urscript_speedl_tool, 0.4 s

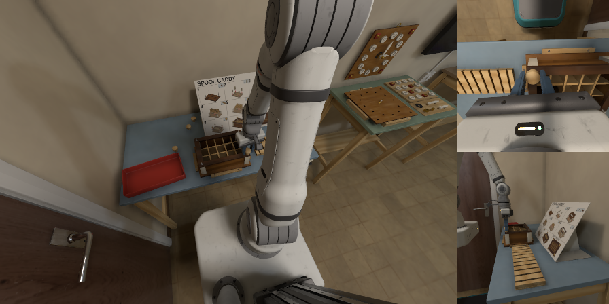R 88 623 432, 0 100 0, -95 0 -32, 29. Base. Camera 738, 0 83 56, 100 0 0

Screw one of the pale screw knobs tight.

speedl(in_tool([0.001, 0.000, -0.001, 0.01, -0.01, -1.53]), a=5)
rq_move(154)
set_base([0.000, 0.000, 0.000])
